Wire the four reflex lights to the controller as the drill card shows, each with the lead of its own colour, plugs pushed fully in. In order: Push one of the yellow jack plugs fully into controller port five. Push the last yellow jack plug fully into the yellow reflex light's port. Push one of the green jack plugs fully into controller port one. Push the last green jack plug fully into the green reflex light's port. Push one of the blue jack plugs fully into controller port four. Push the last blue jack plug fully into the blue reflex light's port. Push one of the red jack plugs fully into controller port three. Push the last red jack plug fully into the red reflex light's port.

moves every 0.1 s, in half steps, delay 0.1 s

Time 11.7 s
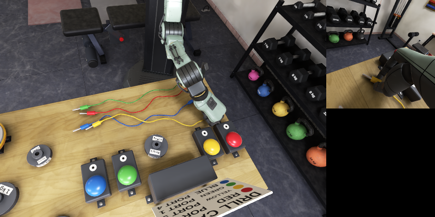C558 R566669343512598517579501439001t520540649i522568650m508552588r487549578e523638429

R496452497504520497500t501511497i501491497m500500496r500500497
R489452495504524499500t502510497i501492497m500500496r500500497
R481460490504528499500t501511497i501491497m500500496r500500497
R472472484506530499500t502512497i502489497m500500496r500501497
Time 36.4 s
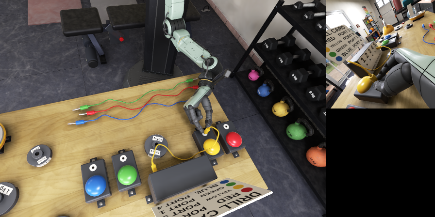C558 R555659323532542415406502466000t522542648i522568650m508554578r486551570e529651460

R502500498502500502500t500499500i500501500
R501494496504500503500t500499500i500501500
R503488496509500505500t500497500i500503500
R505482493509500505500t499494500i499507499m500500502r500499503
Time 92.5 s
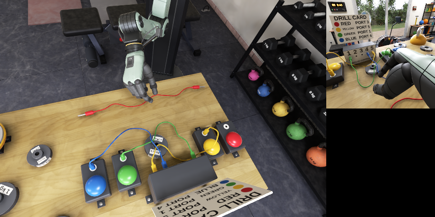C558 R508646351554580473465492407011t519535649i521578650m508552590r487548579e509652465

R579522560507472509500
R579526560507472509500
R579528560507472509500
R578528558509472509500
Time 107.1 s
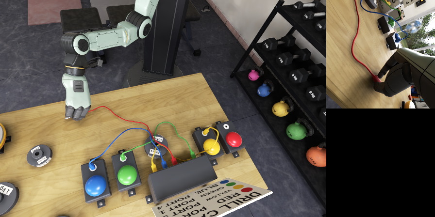C558 R431669336459589480544500410003t520541649i521574651m508552589r487548580e485638440

Rt500505500i501492500
Rt500503499i501494498
Rt501508497i502491496m500500498r500500498
Rt501512495i502487495m500499496r500500496
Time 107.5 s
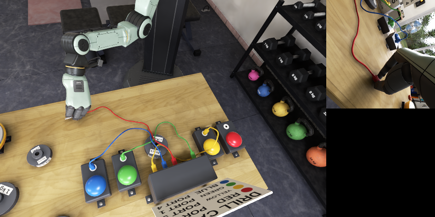C558 R431668335459589479544499410000t520542650i521571652m508552590r487548580e485638440

Rt501513496
R500500502m500500496r500500496
R498480502499504496500m500500496r500500497
R498456500497508490500t501510497i502489496m500500496r500500497
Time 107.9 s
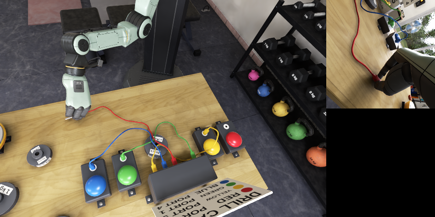C558 R432668336460589480544499410000t520543649i521571651m508552585r487548575e485638440

R502442500494510487500t501507498i501492498m500500496r500501497
R508444501494512485500t501506498i501494498m500500496r500501497
R520450499494514485500m500501497
R534458499494514483500m500501499r500501499
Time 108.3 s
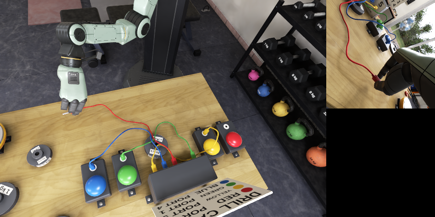C558 R433656336467592479535491407000t520543649i521571651m508552580r487549571e483637439

R558472498491516477500
R581482499488520473500
R593488500488522473500i501493498
R599494499488522471500t501508498i501492498
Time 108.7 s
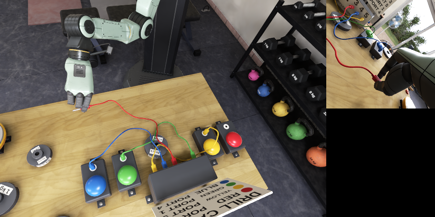C558 R448650335481595475519479404000t520543649i521571650m508553579r487550570e491642443

R599496499488522471500t501509497i501491497m500501498r500501498
R599496501488522471500t502510497i502489497
R599494501488522471500t502512497i502488497m500501498r500501498
R601494501488522471500t502513496i502488496m500500498
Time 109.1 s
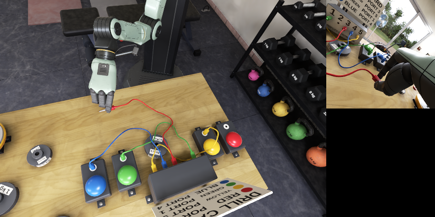C558 R468649335495595470499470405000t520543649i521570650m508554578r487551569e499646449

R601496501488522471500r500501499
R601496501488522471500
R601496499488522469500t502512496
R599496499488522469500
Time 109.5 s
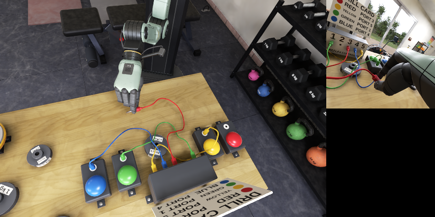C558 R494648335511591459473463411000t520543649i521570650m509554576r487552568e511651459

R599496501488522471500
R601496503488522471500
R603496500488522471500
R601498501488522471500
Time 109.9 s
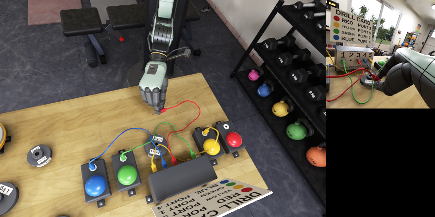C558 R514647335521584450452464420000t520543649i521570650m509554576r487552568e516653465

R601498501486522470500
R601498501488522469500
R601498501488522471500
R603496500488522471500
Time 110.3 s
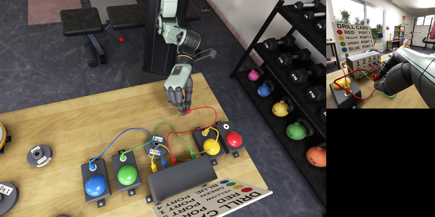C558 R540645334529571436430471435000t520543649i521570650m509554576r487552568e523653467

R603498500488520469500
R603498498488520469500
R601498499490522471500
R597498499490522473500t502511497i502490497
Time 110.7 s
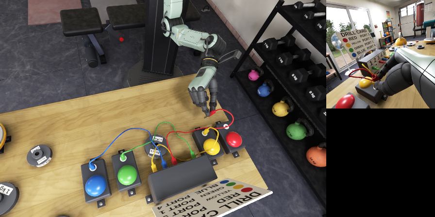C558 R561645334532559426416481449000t520543649i521570650m509554576r487552568e528652464

R576506496491518475500t502512497i502489497
R552516493491514479500t502513496i502488496
R527524488494510485500t501511497i501489497
R512526486496508488500t501507498i500493498
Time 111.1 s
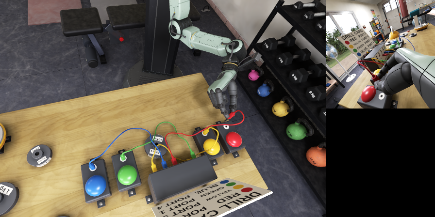C558 R579646332530547417407495464000t520543649i522571651m508554576r487552568e539648458

R505518493t501506498i500494498m500500501
R502504498500500498500m500500502r500499502
Rm500500503
Rr500499502
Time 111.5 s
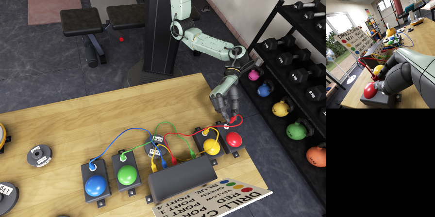C558 R580649331529544415406498466000t520543649i521571651m509554577r487552568e539648457

R500502500
R500512500499500504500
R500520500497502508500
R500520502497502506500
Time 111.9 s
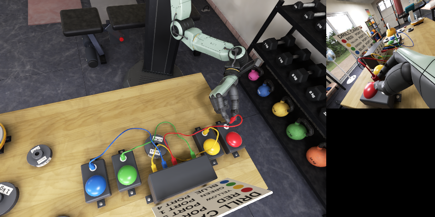C558 R580651331528544415406496466000t520543649i521571651m509554579r487551570e539648458

R500518500
R500518500
R498518500
R500516500
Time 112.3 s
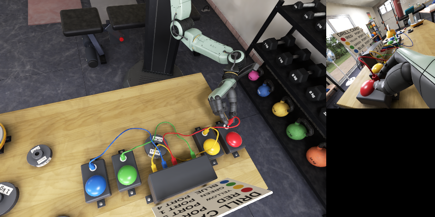C558 R580655331527544414406494467000t521543649i521571651m509554579r487551570e539648458

R500516500
R498512500t499507498i501493498m500499501r500500501
R498506500t499508498i501492498m500499500
Rt499509497i501491497m500500499r500500499
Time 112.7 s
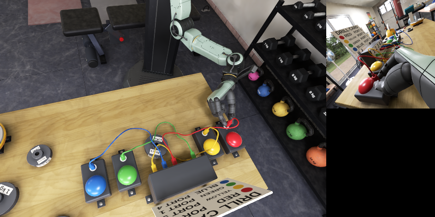C558 R580657331527544414406494467000t522543649i521571650m509553579r487551570e539648458

Rt499511497i502490497m500501498r500501498
Rt499509498i501492498
Rt499503499i500498499m500499500r500500501
R498500500502500500500t500499500i500501500m500499501
Ri500501500
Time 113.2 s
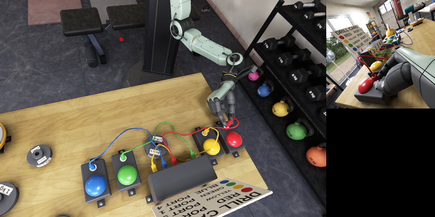C558 R580657331527544414406494467000t522543649i521571651m509554578r487552569e539649458

R500498498504500499500t500499500i500501500m500500501
R502496498506500499500t500499500i500501500
R501492496508500499500t500497500i499503500
R501488494508498499500t499495500i499504500m500500502r500499503
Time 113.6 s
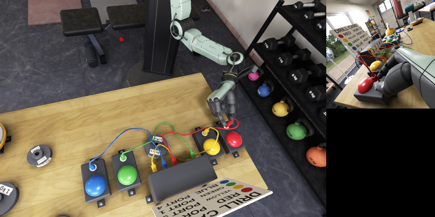C558 R580657331527547416406495467003t522540649i521572650m509553579r487551570e540648457

R501486492508498499500t498503500i500497500m499499511r500497509
R501490494510500497500t498507500i501494500
R501494496510500497500r500499506
Rt500503499
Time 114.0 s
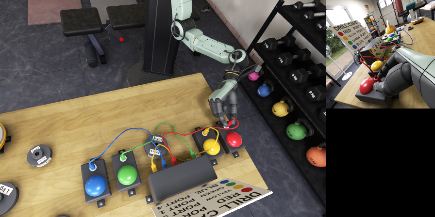C558 R580655329529552420406500466001t519541650i521571651m508552589r487548579e541647455

Rt501513495i502486495m500501498r500500499
Rt503525490i504475489m500499496r500500496
R498500500t504532486i506469485m500500496
R498502500m500500496r500500496
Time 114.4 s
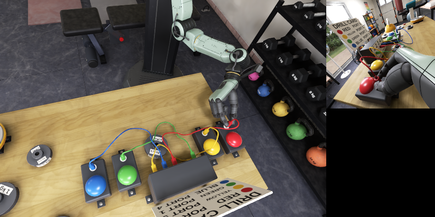C558 R580655329529553420406500466000t519542649i521569650m508552587r487548577e541647454

R500504500t505532487i506470486m500500496r500500497
R500512500m500500496r500500497
R500522500m500500496r500501497
R498528500
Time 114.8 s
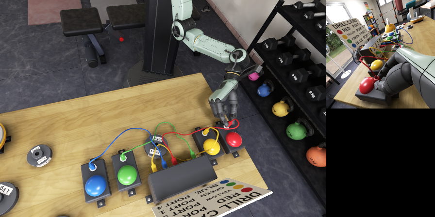C558 R580656329529553420406500466000t520543649i522569650m508552583r487548573e541647455

R500530500m500500496r500501497
R500530498
R500534498m500500497r500501497
R500536498t503532487m500501498
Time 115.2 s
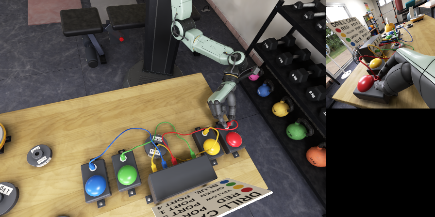C558 R580659330529551419406500466000t521543649i522569650m508552578r487550570e540647455

hold
Rm500501499r500502499
hold
R499528496
R499520496
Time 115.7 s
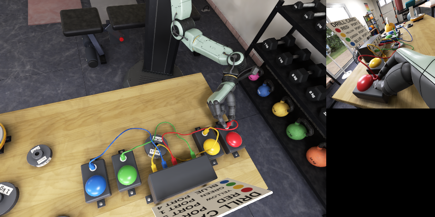C558 R580659330530551419406500466000t524543649i522569650m508554576r487552568e540647456

R499512496t500524491i504477491
R499506496504502501500t500508498i501492498
R499502496t501500500i500501500
R499502496t501499500
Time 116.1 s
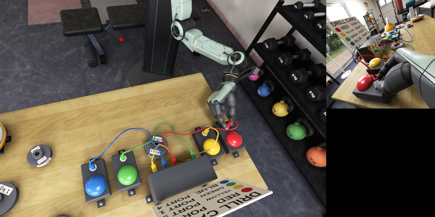C558 R580659330529552420406500466000t523543649i522570650m508554576r487552567e540647455

R498502500
R494496515t500500499i500501500
R487490536t500498499i500503499
R481484553t498496499i499505499m500499503r500498503
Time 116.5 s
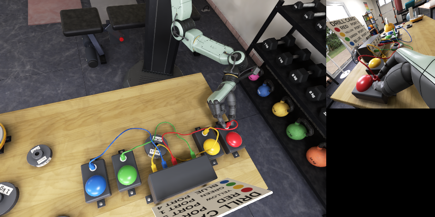C558 R579659331529553420406500466003t524540649i522571650m508554576r487552567e540648456

R478478561t497499500i499502500m500497505r500497507
R478474563t497497500i499504500m500499508r500497508
R478468561t498495500i499505500r500498508
R478456559t499491500i499509500m500500504
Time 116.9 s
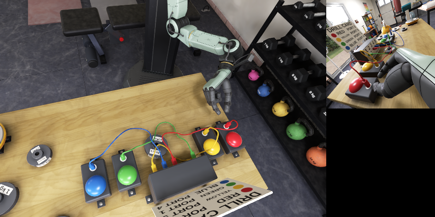C558 R575654344529553420406500466006t521538648i521575650m508551581r487549574e534651466

R479446557t499491500i499509500m500500503r500500503
R481444553m500500503r500500502
R484446545m500500503
R488458534m500500503
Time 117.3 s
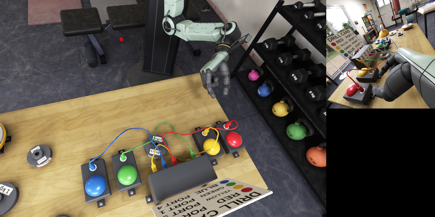C558 R569641358529553420406500466022t520528648i520585650m508552587r487548579e529653473

R493470521m500501502
R497484510
hold
hold
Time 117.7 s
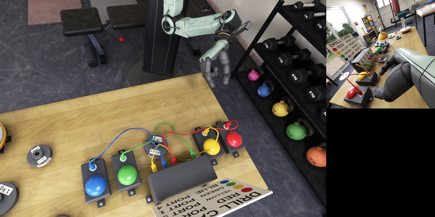C558 R568636362529553420406500466023t519527648i520586650m508552589r487548580e529653474

hold
hold
hold
hold
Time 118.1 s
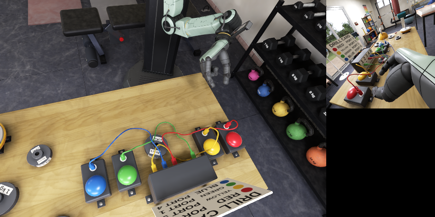C558 R568636362528553420406500466023t519527648i520586650m508553589r487548580e529653474

hold
hold
hold
hold
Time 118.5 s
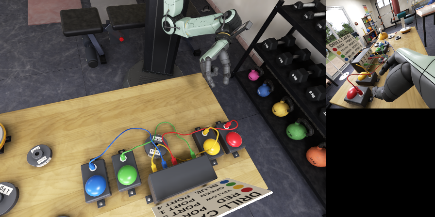C558 R568636362528553420406500466023t519527648i520586650m508553589r487548580e529653474

done
